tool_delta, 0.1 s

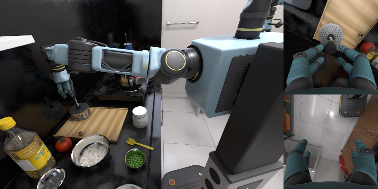R 649 198 791, 0 100 0, -98 0 -22, 112, tips 19 -66 131, 19 66 131, -19 66 131, -19 -66 131. L -422 357 609, 0 100 0, 35 0 -94, 35, tips 18 26 131, 19 -25 131, -19 -25 131, -19 25 131. Base. Camera 535, -3 54 84, 100 5 0

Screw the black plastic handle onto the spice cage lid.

R500500500500500500500 L500499499500500500485t500489500i500505500m500510500r500490500 B500500500
